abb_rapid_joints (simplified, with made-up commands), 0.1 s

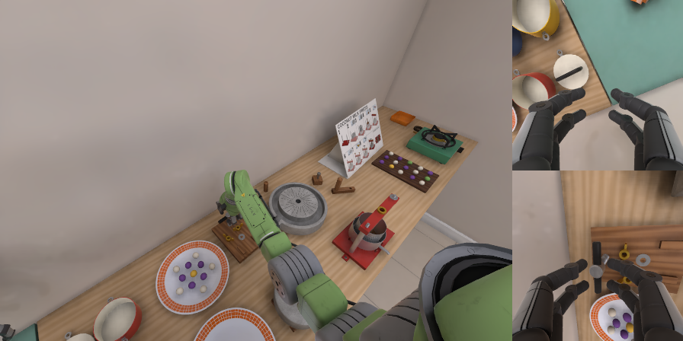R joints -11 12 43 40 157 94 -43, 645 -70 107, 27 13 -95, -86 -40 -30, 28, tips 19 -22 147, 18 22 147, -18 21 147, -18 -22 147. L joints 50 -1 61 52 121 146 -22, 373 549 189, -1 0 -100, 6 100 0, 36, tips 19 26 147, 18 -26 146, -18 -25 146, -18 25 146. Torso joints 818. Base. Camera 113 -22 849, 69 -21 -69, -29 -96 0
T_ROB_R: MoveAbsJ [-10.6,12.3,43.0,40.3,156.7,93.7,-42.9], v10, fine, tool0;
T_ROB_R: g_MoveTo 27.9;
T_ROB_R: Set_thumb [18.5,-22.0,146.5];
T_ROB_R: Set_index [18.4,21.9,146.6];
T_ROB_R: Set_middle [-18.4,21.4,146.6];
T_ROB_R: Set_ring [-18.4,-21.7,146.6];
T_ROB_L: MoveAbsJ [50.1,-1.2,61.1,51.7,121.0,146.0,-22.0], v10, fine, tool0;
T_ROB_L: g_MoveTo 36.4;
T_ROB_L: Set_thumb [18.5,26.4,146.8];
T_ROB_L: Set_index [18.4,-26.0,146.1];
T_ROB_L: Set_middle [-18.4,-25.4,146.2];
T_ROB_L: Set_ring [-18.4,25.5,146.2];
Set_torso [818.1];
Set_base [0.0,0.0,0.0];

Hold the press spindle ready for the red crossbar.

T_ROB_R: MoveAbsJ [-10.8,14.5,39.7,38.9,158.2,90.0,-41.4], v150, fine, tool0;
T_ROB_R: g_MoveTo 27.6;
T_ROB_R: Set_thumb [18.5,-21.8,146.8];
T_ROB_R: Set_index [18.4,21.6,146.7];
T_ROB_R: Set_middle [-18.4,21.8,146.7];
T_ROB_R: Set_ring [-18.4,-21.7,146.7];
T_ROB_L: MoveAbsJ [50.1,-1.3,61.1,51.7,121.0,146.0,-22.1], v10, fine, tool0;
T_ROB_L: Set_index [18.4,-26.7,146.1];
T_ROB_L: Set_middle [-18.4,-25.7,146.3];
T_ROB_L: Set_ring [-18.4,25.2,146.3];
Set_base [0.0,0.1,0.0];
